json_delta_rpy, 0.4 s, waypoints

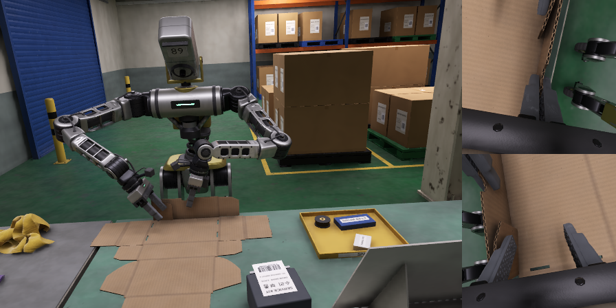R 428 -77 61, 0 60 -80, 100 0 0, 64. L 375 19 64, 1 -31 -95, -100 0 -1, 3. Base. Camera 1467 186 587, -95 -1 -30, 1 100 -5

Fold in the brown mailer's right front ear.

{"right": {"position": {"x": 4.0, "y": -19.1, "z": 47.9}, "rotation": {"roll": -0.1, "pitch": 0.2, "yaw": 0.0}}, "left": {"position": {"x": 0.2, "y": 0.0, "z": -6.0}, "rotation": {"roll": 0.3, "pitch": 0.7, "yaw": 0.0}, "grip": 0.01}}
